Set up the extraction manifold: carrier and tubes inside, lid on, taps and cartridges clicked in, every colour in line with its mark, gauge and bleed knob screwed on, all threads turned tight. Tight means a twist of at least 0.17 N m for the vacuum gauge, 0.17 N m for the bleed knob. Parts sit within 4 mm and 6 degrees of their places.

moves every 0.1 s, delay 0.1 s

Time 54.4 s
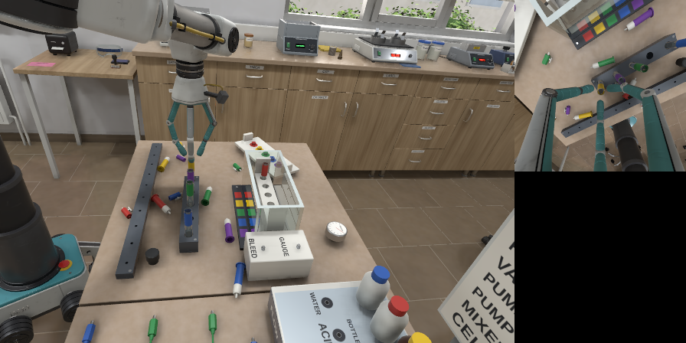C534 R465606412500600499422499437030t500479700i519511699m482511699e442507331

hold
hold
hold
Rt500503500i498499500m502499500
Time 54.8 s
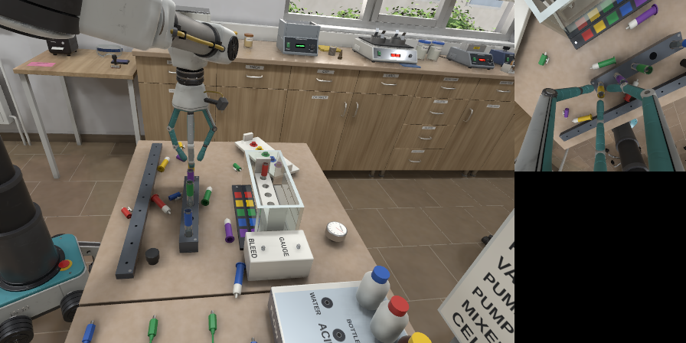C534 R465608412500600500422500437030t500479700i519511699m482511699e442507331

Rt500505500i496498500m504497500
Rt500505500
Rt500505500i496497500m504498500
Rt500505500i496497500m504498500
Rt500505500i496497500m504498500
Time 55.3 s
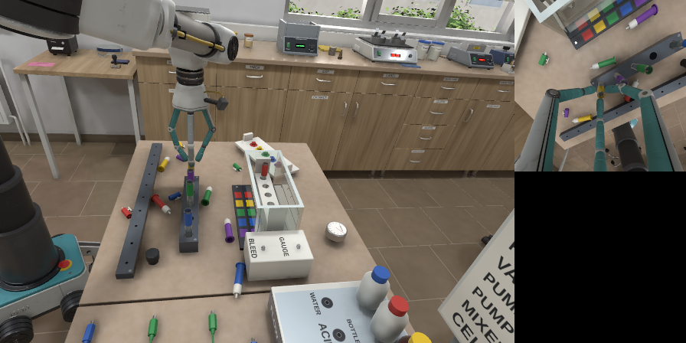C534 R465608412500600500422500437018t500486700i514508699m486508699e442507331

Rt500505500i496498500m504498500
Rt500506500i499500500m500499500
Rt500503498i495498498m504497498
Rt500506497i490494496m510494496
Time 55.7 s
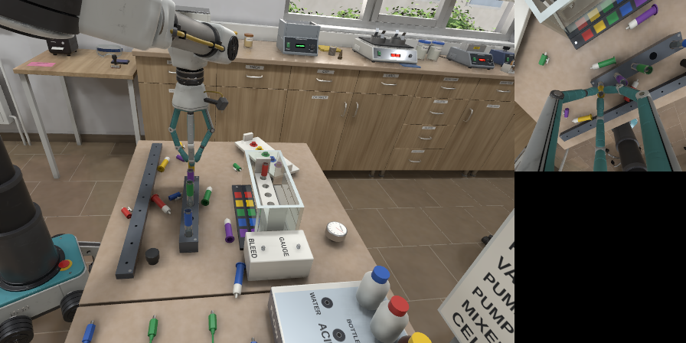C534 R465608412500600500422500437012t500491700i512507700m488507700e442507331

Rt500509495i485490493m516491493
Ri486492494
Rt500509497
Rm515493495
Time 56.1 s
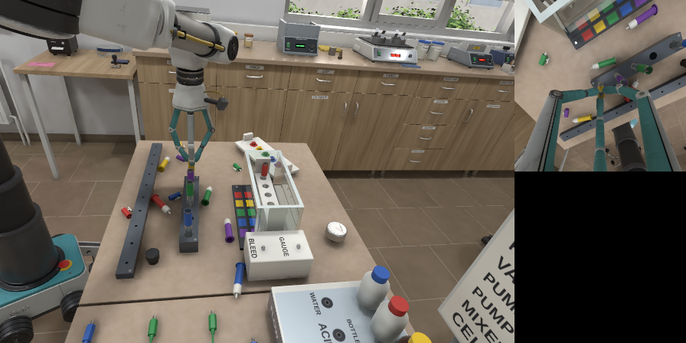C534 R465608412500600500422500437010t500491698i511505699m489506699e442507331

hold
hold
hold
R498494500
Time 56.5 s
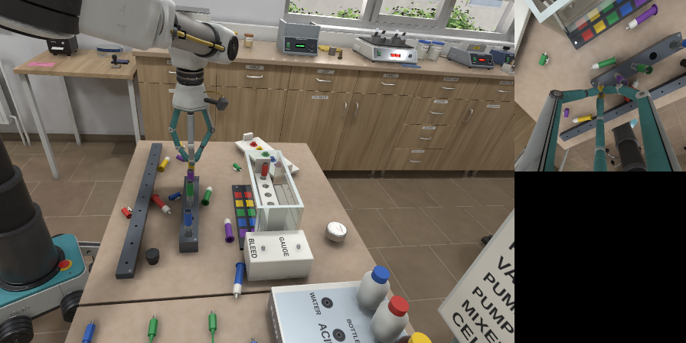C534 R465608412500600500422500437010t500491699i511505699m489506699e442507331

R498487500
R499471500e498488493
R499456501i485494495m515493494
R498447501
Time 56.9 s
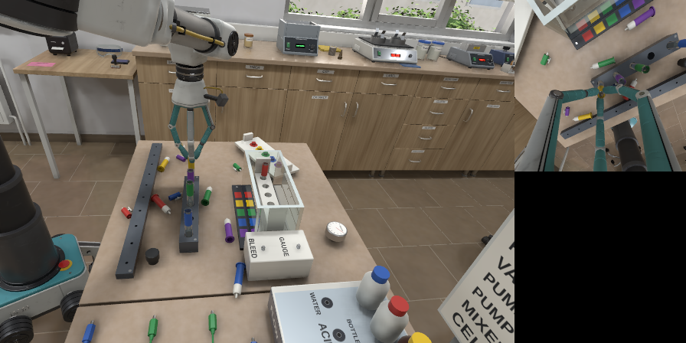C534 R465603412500600500422500437010t500491699i511506699m489506699e441504330

R498446501
R498454500
R499463500
R498476500
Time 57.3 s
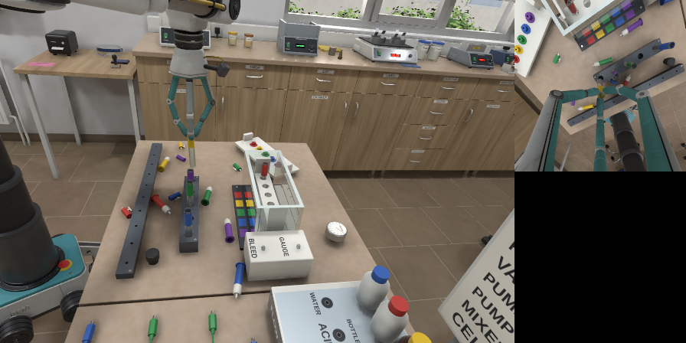C534 R465586412500600500422500437010t500491699i511506699m489506699e441500328

hold
R498494500
hold
Rm515494494
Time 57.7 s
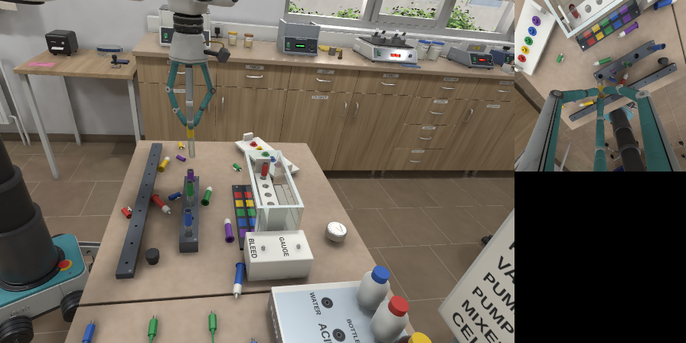C534 R465582412500600500422500437010t500491699i511506699m489506699e440499327

hold
hold
R508489499
R519478497
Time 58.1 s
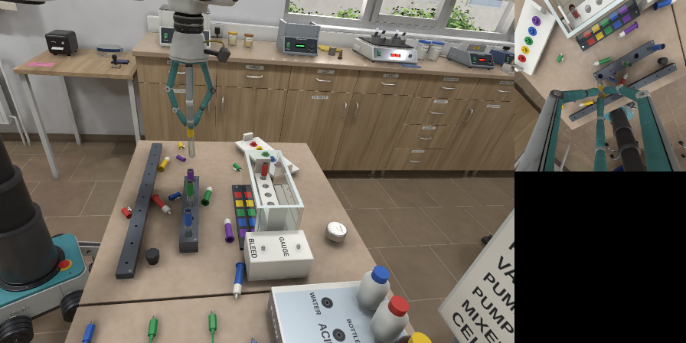C534 R465582412500600500422500437010t500491699i511506699m489507699e440499328

R538467493
R553464490t500507498i484494494m515494494
R567470488
R574482486
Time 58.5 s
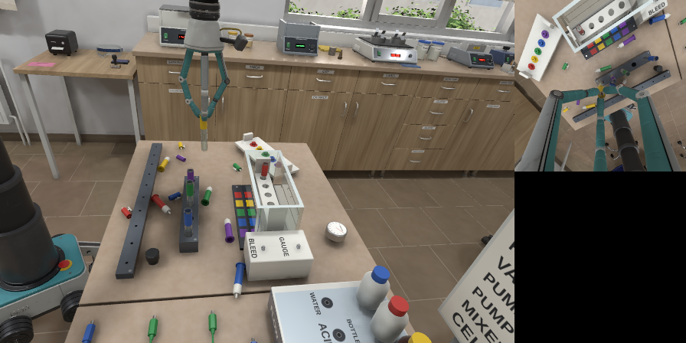C534 R479572409500600500422500437010t500491699i511506699m489507699e442497330

R578496485e513498525
R576508485
R563524487
R546538491500500498500
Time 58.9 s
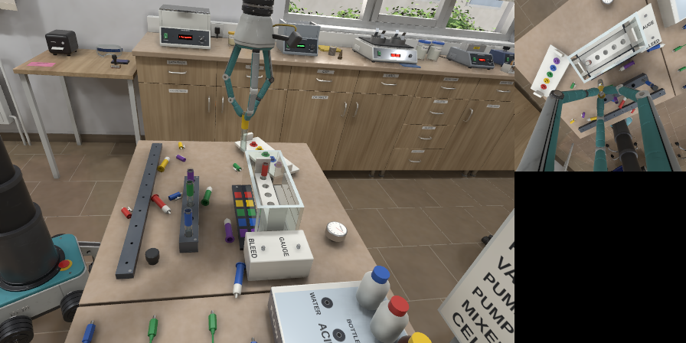C534 R505571404498600500422499437010t500491699i511506699m489507699e447497339

R526545494
R512544497
R503535499
R499526500
